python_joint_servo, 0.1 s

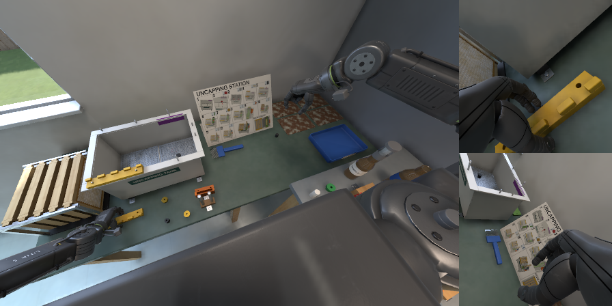R joints 85 95 -81 119 100 -57 -12, 424 -357 367, 0 0 -100, 82 58 0, 21, tips 13 16 105, 13 63 105, 5 36 62, -8 34 55, -18 33 50. L joints 55 70 -118 99 -17 -31 116, 381 381 8, 0 0 -100, -100 -4 0, 44, tips 12 -11 104, 20 -68 105, 5 -68 105, -9 -33 55, -18 -33 50. Torso joints 785. Base. Head -19 57. Camera 118 -23 716, 51 -18 -84, -33 -94 0
right.servo_j([1.488, 1.656, -1.409, 2.084, 1.745, -0.998, -0.217])
right.gripper.move(0.021)
right.move_thumb(0.013, 0.016, 0.105)
right.move_index(0.013, 0.063, 0.105)
right.move_middle(0.005, 0.036, 0.062)
right.move_ring(-0.008, 0.034, 0.055)
right.move_little(-0.018, 0.033, 0.050)
left.servo_j([0.962, 1.225, -2.066, 1.722, -0.300, -0.533, 2.033])
left.gripper.move(0.044)
left.move_thumb(0.012, -0.011, 0.104)
left.move_index(0.020, -0.068, 0.105)
left.move_middle(0.005, -0.068, 0.105)
left.move_ring(-0.009, -0.033, 0.055)
left.move_little(-0.018, -0.033, 0.050)
torso.move(0.785)
base.move(0.000, 0.000, 0.000)
head.move(-0.338, 0.999)

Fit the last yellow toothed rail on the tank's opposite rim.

left.servo_j([0.960, 1.224, -2.066, 1.719, -0.300, -0.530, 2.034])
left.gripper.move(0.043)
left.move_thumb(0.012, -0.012, 0.104)
left.move_index(0.020, -0.067, 0.106)
left.move_middle(0.005, -0.066, 0.105)
left.move_little(-0.018, -0.033, 0.051)
head.move(-0.336, 0.999)
